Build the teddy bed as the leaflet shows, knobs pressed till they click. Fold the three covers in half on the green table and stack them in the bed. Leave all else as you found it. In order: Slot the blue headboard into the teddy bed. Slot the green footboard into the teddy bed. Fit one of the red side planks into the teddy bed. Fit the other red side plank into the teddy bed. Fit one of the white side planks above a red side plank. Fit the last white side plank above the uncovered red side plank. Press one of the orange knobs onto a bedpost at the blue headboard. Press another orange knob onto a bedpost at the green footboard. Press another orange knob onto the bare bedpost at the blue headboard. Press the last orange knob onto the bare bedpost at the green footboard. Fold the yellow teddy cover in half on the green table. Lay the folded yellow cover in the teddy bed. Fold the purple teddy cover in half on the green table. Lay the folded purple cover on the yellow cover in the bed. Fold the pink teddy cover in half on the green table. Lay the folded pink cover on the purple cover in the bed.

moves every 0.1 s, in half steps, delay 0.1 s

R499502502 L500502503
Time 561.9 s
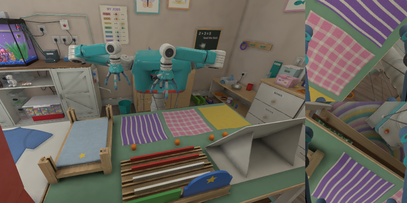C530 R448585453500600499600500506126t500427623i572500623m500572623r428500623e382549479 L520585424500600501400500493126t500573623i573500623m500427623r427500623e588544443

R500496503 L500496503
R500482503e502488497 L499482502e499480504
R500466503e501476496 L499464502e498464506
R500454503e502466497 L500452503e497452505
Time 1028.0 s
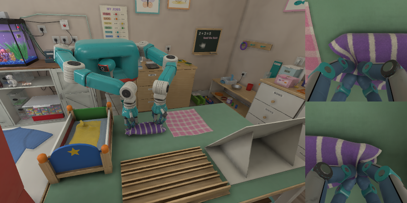C530 R475623398500600501415499552004t500491621i509500624m500508624r491500623e408557416 L513625407500600501448500415006t500511622i512500624m500492623r490500623e533560476

hold
hold
hold
R502498497498500499500 L503498500
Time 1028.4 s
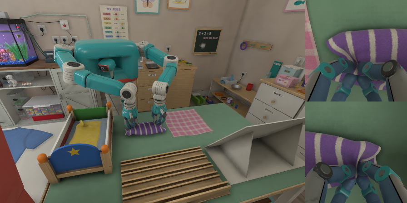C530 R474625399500600501415499552004t500491621i509500624m500508624r491500623e407558416 L512626408500600501448500415006t500511622i512500624m500492623r490500623e534561476

R503492495497500500500 L503494500497500500500
R503486495497500500500 L504486498
R505482496497500500500 L504480498496500499500
R506476492496500499500 L503474495
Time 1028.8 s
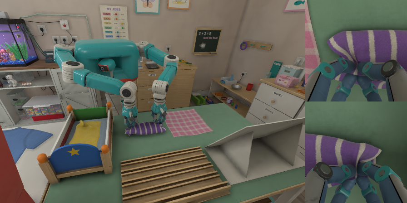C530 R474623399500600499415501552004t500491621i509500624m500508624r491500623e407556415 L512625408500600499448499415006t500511622i512500624m500492623r490500623e535560477

R506474492496500499500 L503474495496500499500
R506472492496500499500 L505472493494498498500
R507472490494500498500 L504472491
R506470487494500498500 L504470491494500498500
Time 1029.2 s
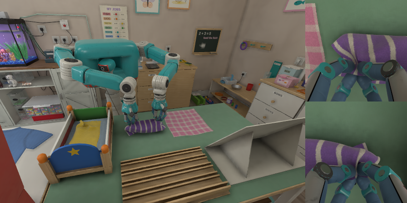C530 R475617397501600496415503552004t500491621i509500624m500508624r491500623e406552415 L513618407501600495448497415006t500511622i512500624m500492623r490500623e537556478

R506468487493500500500 L504470491492500497500
R506470487491500499500 L505470489491500499500
R506472485491500499500 L506472485493500500500
R507480480494500498500 L507480483494500498500
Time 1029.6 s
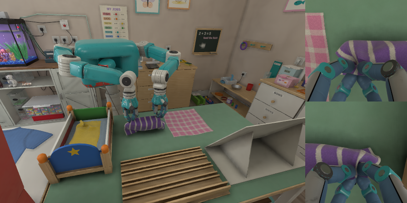C530 R476609395502599490415507552004t500491621i509500624m500508624r491500623e406547414 L513611404502599490448493415006t500511622i512500624m500492623r490500623e538553478

R508492479494500498500 L507492483494500498500
R509506477494500498500 L508506479494500498500
R510516475496500499500 L508516474496500499500
R510522473496500499500 L510522473496500499500
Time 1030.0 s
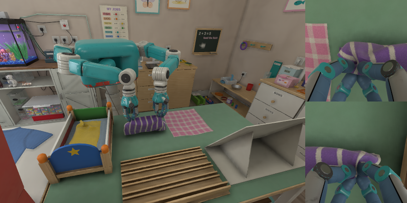C530 R476607391504599485415511551004t500491620i509500624m500508624r491500623e406546414 L514608400504599485448489415006t500511622i512500624m500492623r490500623e537551477

R510526473 L508528474
R509530477497498500500 L509530477
R506532477 L508530481
R507532483 L506530485
